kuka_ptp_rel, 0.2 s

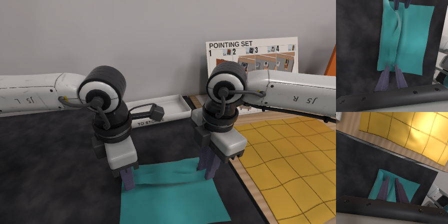R joints 98 21 -94 97 -83 88 -47, 435 -44 31, 0 0 -100, -83 -56 0, 20. L joints 96 44 -90 121 -84 91 22, 371 152 34, 0 0 -100, -83 -56 0, 20. Torso joints 253. Base. Camera 157 14 417, 80 13 -59, 16 -99 0

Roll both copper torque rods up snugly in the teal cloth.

R: PTP_REL {A1 2.03, A2 2.09, A3 1.62, A4 4.43, A5 2.11, A6 1.63, A7 2.51}
R: GRIP(22.8)
L: PTP_REL {A1 2.65, A2 -0.58, A3 1.66, A4 3.24, A5 3.66, A6 1.28, A7 4.13}
L: GRIP(22.8)
